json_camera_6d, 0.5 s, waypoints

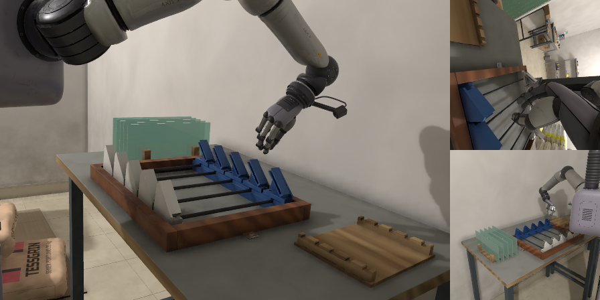R 93 -8 833, -38 81 45, -62 14 -77, 16, tips 13 25 105, 20 53 106, 6 54 105, -8 34 55. Base. Camera 1113, 7 -97 -22
{"arm": {"position": [0.093, -0.008, 0.833], "rotation": [0.690, 0.572, -0.443, -0.616, 0.145, -0.774], "gripper": 0.016, "thumb": [0.013, 0.025, 0.105], "index": [0.020, 0.053, 0.106], "middle": [0.006, 0.054, 0.105], "ring": [-0.008, 0.034, 0.055]}, "base": [0.000, 0.000, 0.000]}

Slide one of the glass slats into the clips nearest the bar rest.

{"arm": {"position": [0.045, -0.032, 0.900], "rotation": [0.905, 0.413, 0.102, -0.016, 0.273, -0.962], "gripper": 0.014, "thumb": [0.013, 0.027, 0.105], "index": [0.020, 0.053, 0.105], "middle": [0.006, 0.053, 0.105], "ring": [-0.008, 0.034, 0.056]}, "base": [0.000, 0.000, 0.000]}
